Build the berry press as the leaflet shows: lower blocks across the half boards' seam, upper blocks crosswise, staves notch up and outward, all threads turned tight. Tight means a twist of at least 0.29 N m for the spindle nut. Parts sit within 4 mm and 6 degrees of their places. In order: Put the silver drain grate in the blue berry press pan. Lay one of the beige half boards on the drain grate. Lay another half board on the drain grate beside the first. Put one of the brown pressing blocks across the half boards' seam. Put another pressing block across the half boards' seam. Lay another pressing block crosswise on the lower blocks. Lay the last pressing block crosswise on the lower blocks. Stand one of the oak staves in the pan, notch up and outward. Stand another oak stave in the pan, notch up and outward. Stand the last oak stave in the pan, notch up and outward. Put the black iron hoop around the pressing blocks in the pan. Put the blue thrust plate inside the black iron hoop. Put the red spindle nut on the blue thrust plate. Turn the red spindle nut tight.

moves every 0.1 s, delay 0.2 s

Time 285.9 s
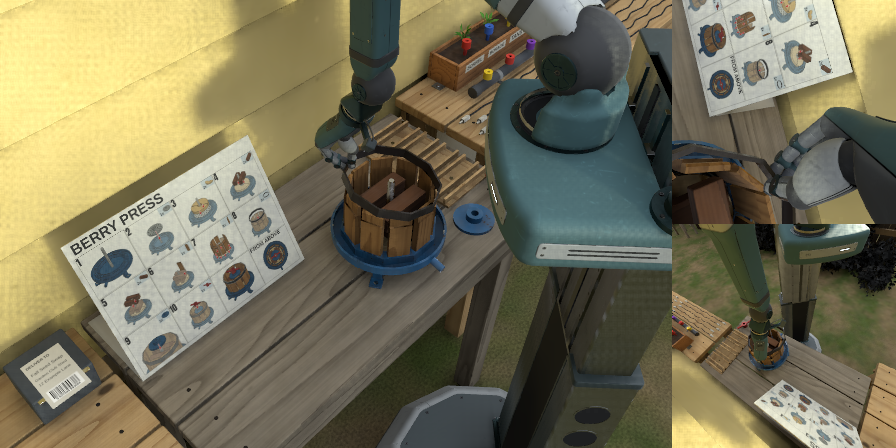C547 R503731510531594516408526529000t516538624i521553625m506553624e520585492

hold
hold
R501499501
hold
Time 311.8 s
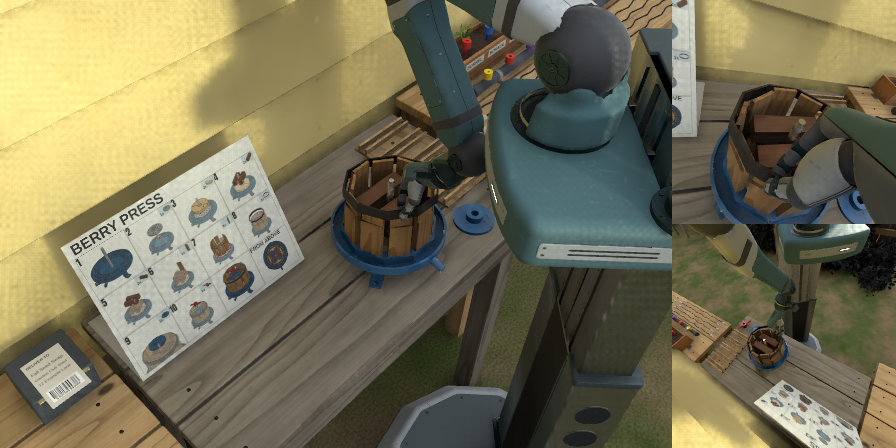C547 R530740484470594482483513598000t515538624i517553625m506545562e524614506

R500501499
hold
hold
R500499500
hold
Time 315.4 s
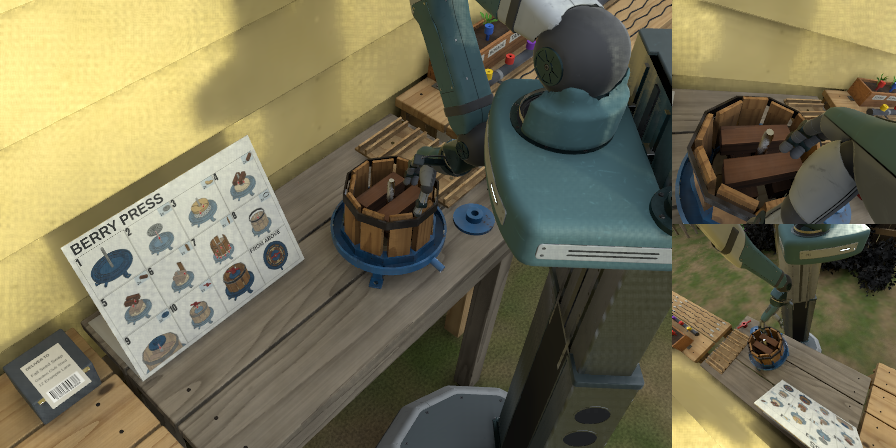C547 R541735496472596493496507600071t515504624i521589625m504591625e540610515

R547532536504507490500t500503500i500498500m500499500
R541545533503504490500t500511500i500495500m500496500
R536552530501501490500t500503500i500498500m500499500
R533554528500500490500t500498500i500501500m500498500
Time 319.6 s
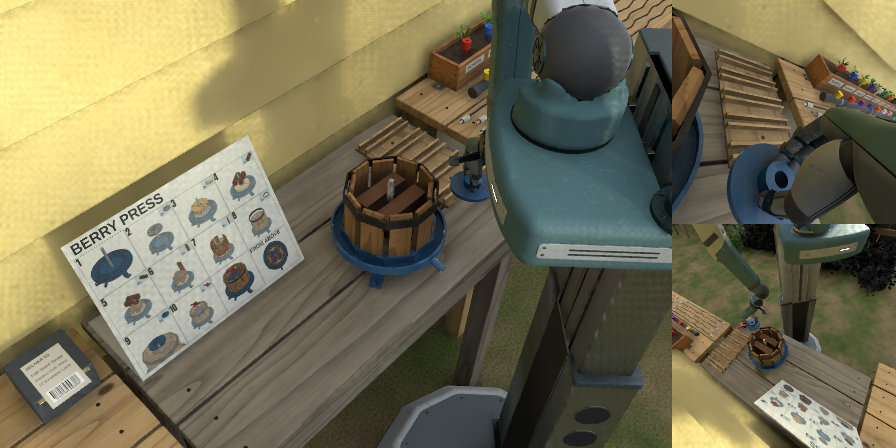C547 R567746523499600499497501600027t515524624i522567625m504567625e571609523

R456465484500485500500
R447477480500481500500
R442488477500478500500
R442495477501478500500
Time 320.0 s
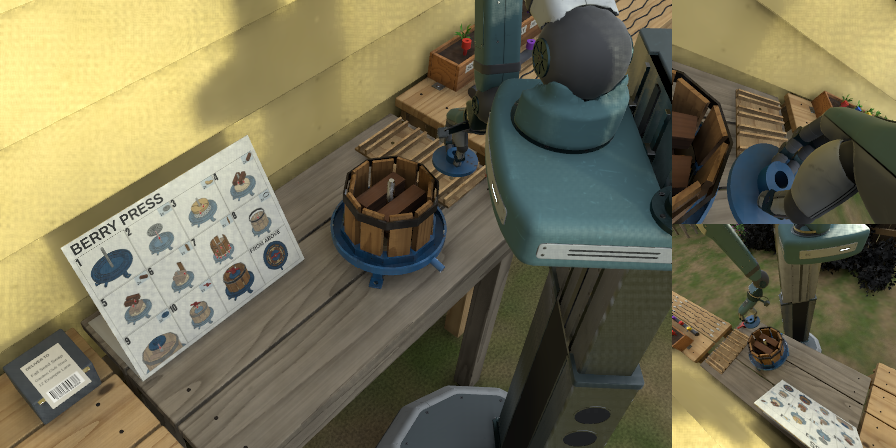C547 R553731518499600499479501598027t515524624i522567625m504567625e555593516

R451501479501481500500
R461504483501485500500
R472504488500489500500
R480502492500493500500
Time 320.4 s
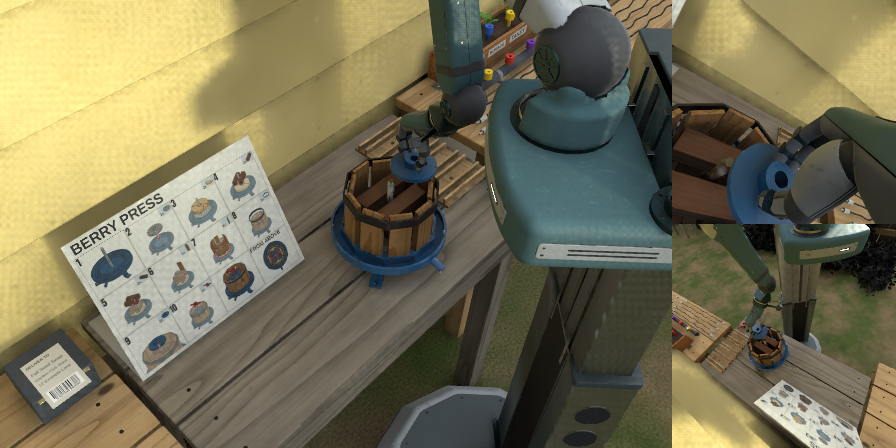C547 R531730509500600500450500587027t515524624i522567625m504567626e536593508

R489501496
R495500498500499501500
hold
hold
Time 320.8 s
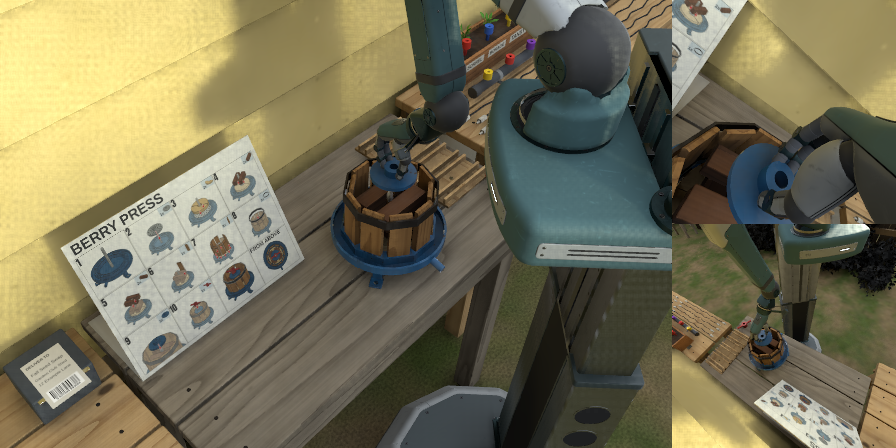C547 R526732507500600500445500583027t515524624i522566625m504567626e531594506

R500503499501499500500
R500508499502498500500
R500511499
R500512500
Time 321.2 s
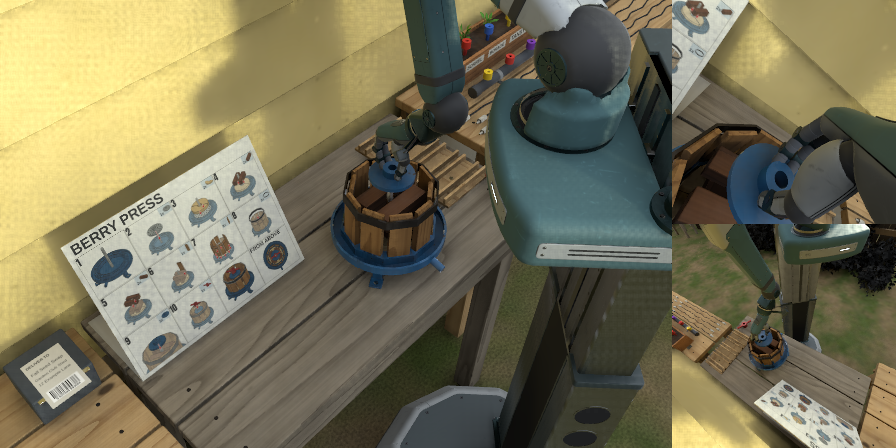C547 R525733506500600501444499583027t515524624i522566625m504567626e530597506

R500517500
R500521500
R500519500
R500513500
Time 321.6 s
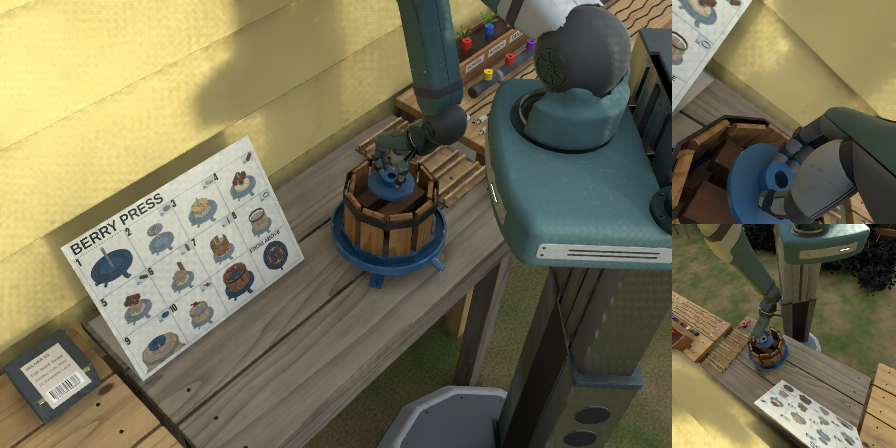C547 R525741506500600501443499582027t515524624i522566625m504567626e529605508

hold
hold
R500499500
hold
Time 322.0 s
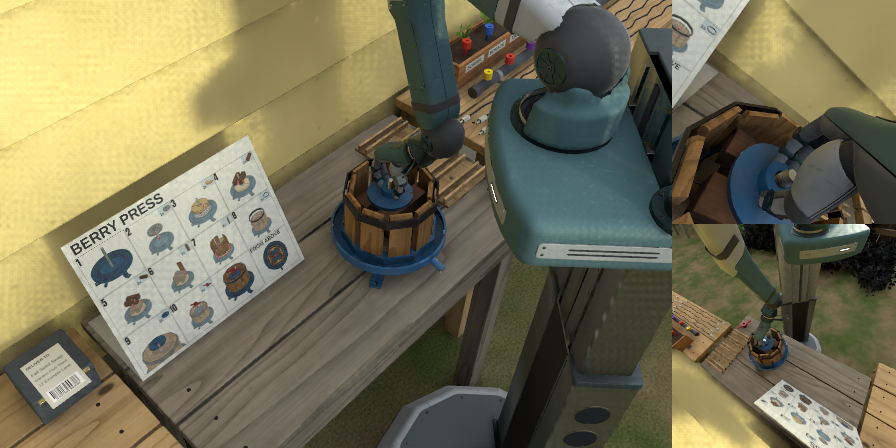C547 R525745506500600501443499582027t515524624i522566625m504567626e528609508

R501500500t502523493i499486495m501491496
Rt501508499i499495499m500497499
Rt500499500i500501500m500501500
R500499500t500497500i500503500m500503500
Rt500496500i500505500m500505500
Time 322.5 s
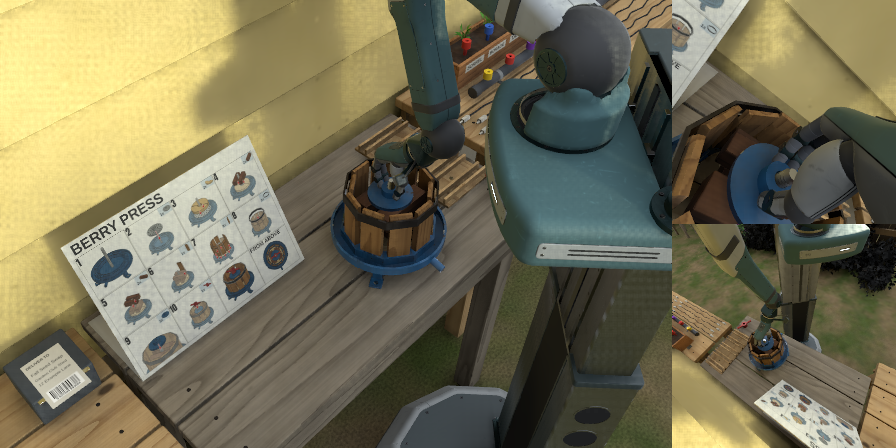C547 R525745507500600502443499582029t515523625i521567625m504568626e528609508

Rt500485500i500517500m500516500
Ri500514500m500514500
Rt500492500m500509500
Rt500499500i500502500
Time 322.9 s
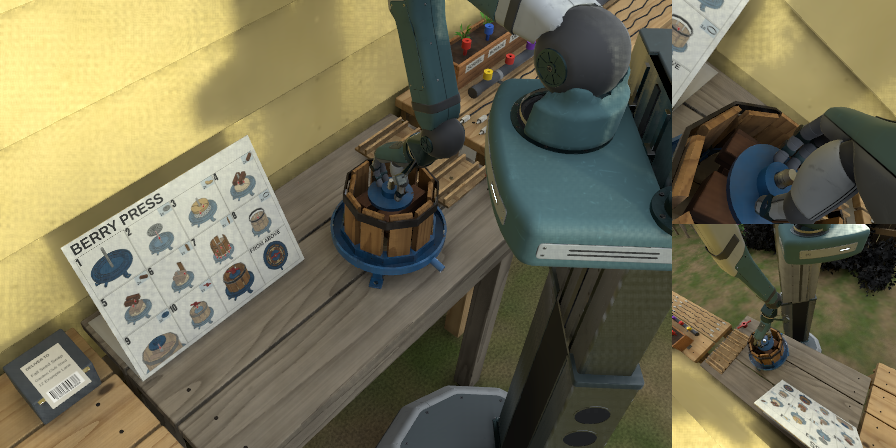C547 R525745507500600502443499582051t515513625i521579626m504579626e528609508

hold
R501499500
R504492501500501500500
R508483503500503500500
R513476505499505500500
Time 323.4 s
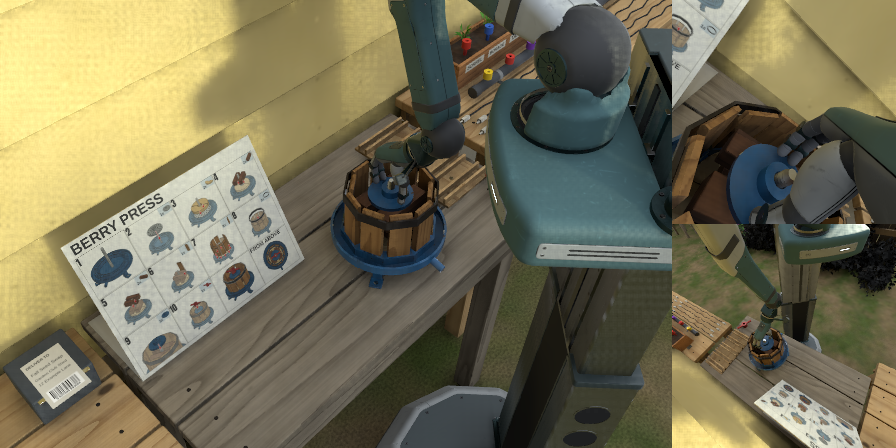C547 R526743507500600502444499583060t515509625i521584625m504584626e529608508

R520474508499509501500
R534482516499518503500
R548495524498527506500
R556508529498533508500
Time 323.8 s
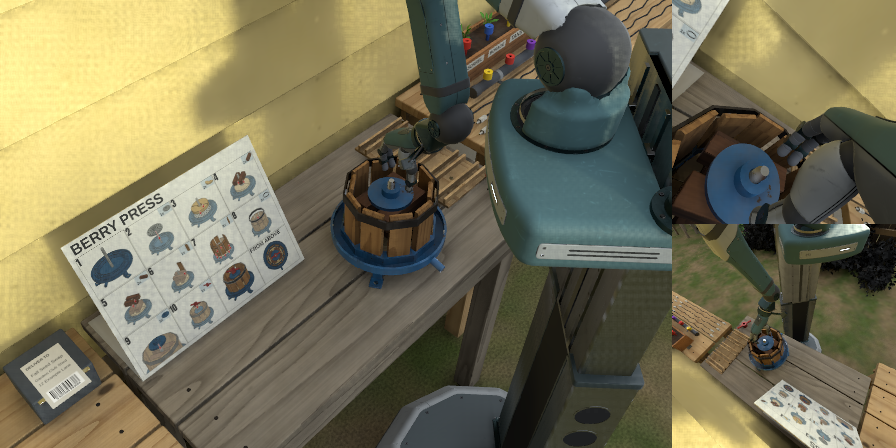C547 R534734510498600500457499590059t515510625i521584625m504584626e538598512

R560517531498534509500
R559527531500534509500
R557535529501532510500
R554540528503531510500
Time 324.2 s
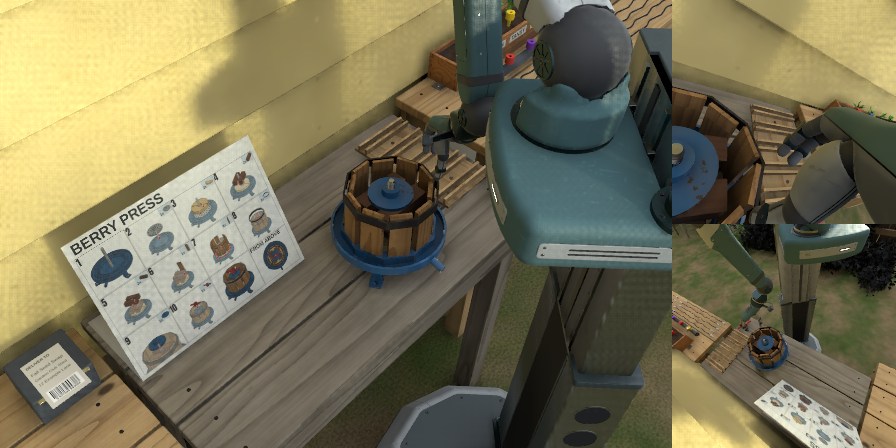C547 R556740523485599502503499600059t515510625i521584625m504584626e562606521

R553543528503529510500
R552544527504527509500
R551544525505525509500
R546540522505522508500
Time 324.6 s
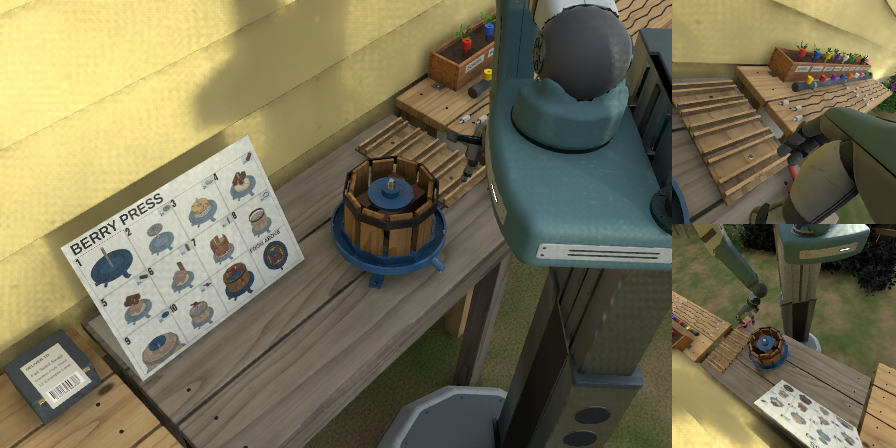C547 R577757535474596514544499590059t515510625i521584625m504584626e583623523

R539535520504519507500
R529526515503514505500
R520517509502509503500
R511508504
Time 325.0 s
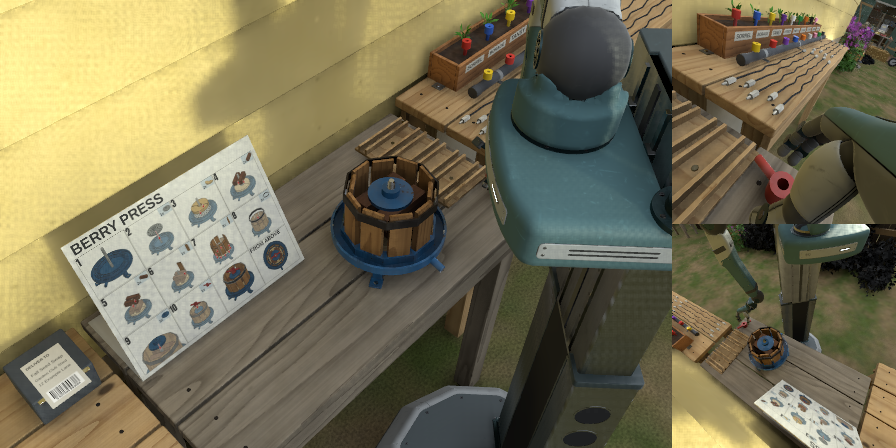C547 R591771543470592526565500576059t515510625i521584625m504584626e595638520

R505503501
hold
hold
R501508500t500504500i500495500m501494500
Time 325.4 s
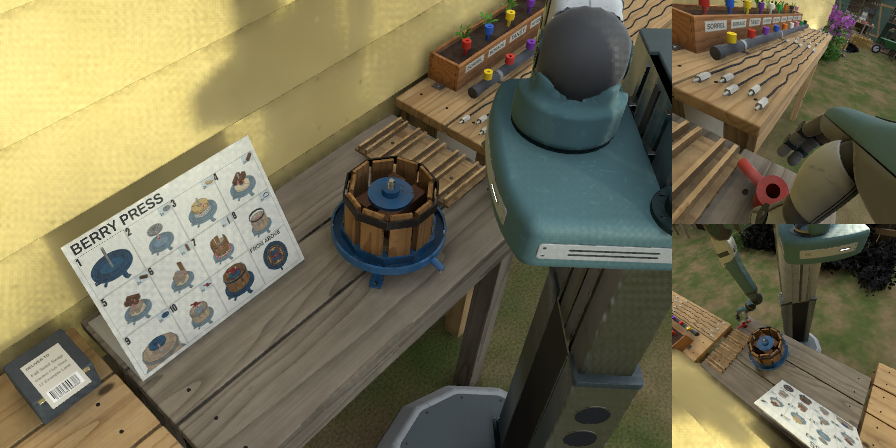C547 R595774545469591529569500572059t515510625i521584625m504584626e596640519

R501517500
R500521500t500504500i500495500m500494500
R500519500t500504500i500495500m500494500
R500512500t500504500i500495500m500494500
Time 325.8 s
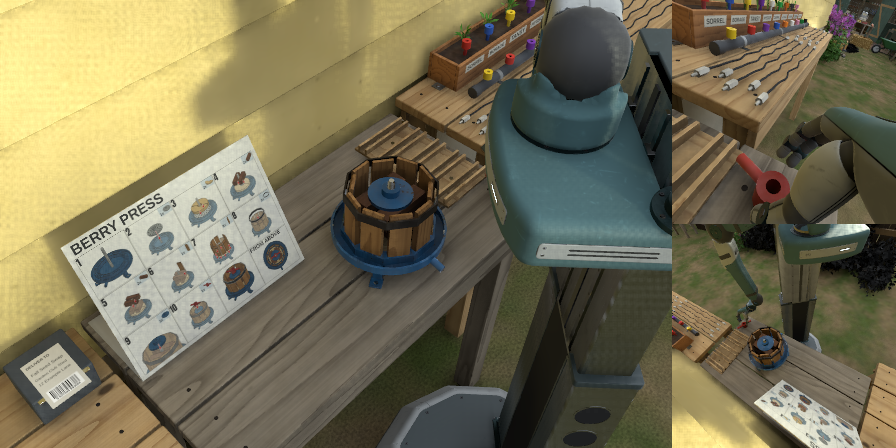C547 R595778545470591529569500572052t515513625i521580625m504579626e596645518

Rt500504500i500495500m500494500
Rt500504500i500495500m500494500
Rt500505500i500495500m500494500
Rt500505500i500495500m500498500
